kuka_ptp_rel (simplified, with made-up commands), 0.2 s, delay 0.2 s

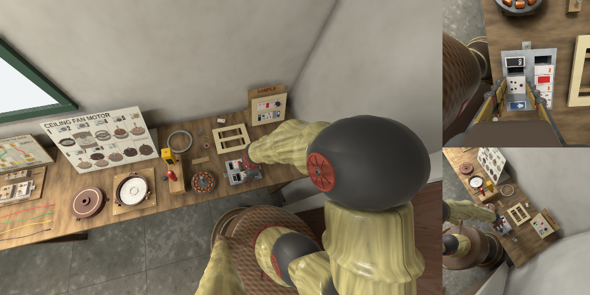R joints -34 -11 58 114 -1 19 -88, 304 184 59, 1 0 -100, 84 55 1, 44. Torso joints 239. Camera 30 215 908, 40 15 -91, 35 -94 0

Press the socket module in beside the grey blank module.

PTP_REL {A1 -0.07, A2 0.54, A3 0.38, A4 -0.36, A5 -0.05, A6 -0.50, A7 0.12}
GRIP(33.9)
